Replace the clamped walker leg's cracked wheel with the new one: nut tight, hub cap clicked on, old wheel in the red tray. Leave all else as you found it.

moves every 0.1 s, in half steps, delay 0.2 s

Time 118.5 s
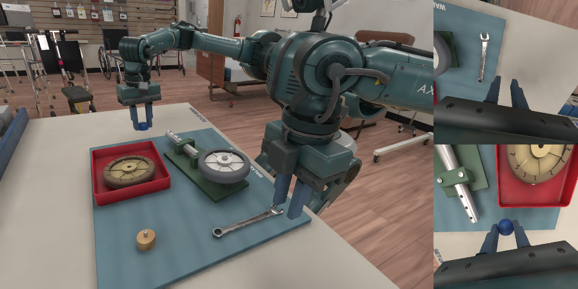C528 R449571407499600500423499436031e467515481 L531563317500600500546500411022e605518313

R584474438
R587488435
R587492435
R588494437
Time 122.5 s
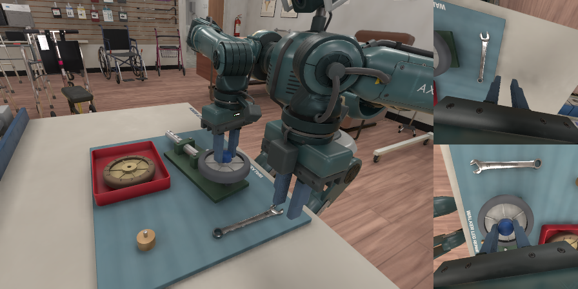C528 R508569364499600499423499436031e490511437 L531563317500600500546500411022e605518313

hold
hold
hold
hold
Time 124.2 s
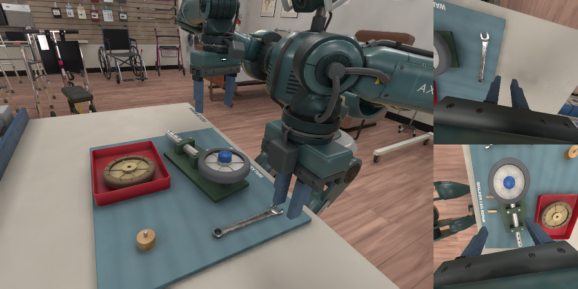C528 R501546385499600500423499436080e480499457 L531563317500600500546500411022e605518313

hold
hold
hold
hold
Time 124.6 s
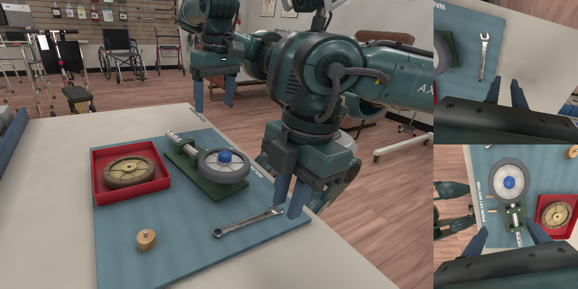C528 R501546385499600500423500436080e480499456 L531563317500600500546500411022e605518313

hold
hold
hold
hold
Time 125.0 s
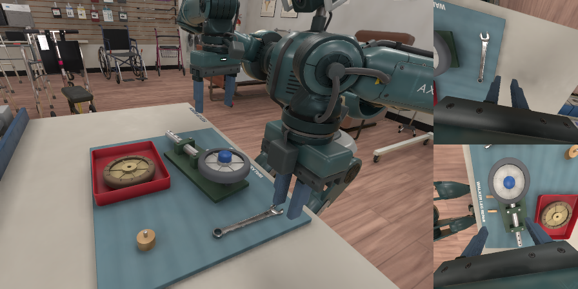C528 R501546385499600500423500436080e480499456 L531563317500600500546500411022e605518313

done
